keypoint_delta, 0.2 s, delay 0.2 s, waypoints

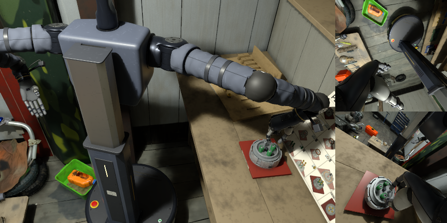R 421 887 770, 0 100 0, -100 0 8, 12, tips 16 28 124, 15 67 125, 7 44 65, -10 42 58, -22 41 52. L -581 886 992, 59 9 -80, 10 -99 -4, 96, tips 15 12 123, 21 -106 124, 4 -106 125, -13 -107 122, -28 -104 102. Base. Camera 1798, 0 69 73, 100 1 0

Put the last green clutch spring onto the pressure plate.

R500492500495500500504500500t499499500i500500500m500500508r500499505l501499505 L500500501499500499501500500 B500500501
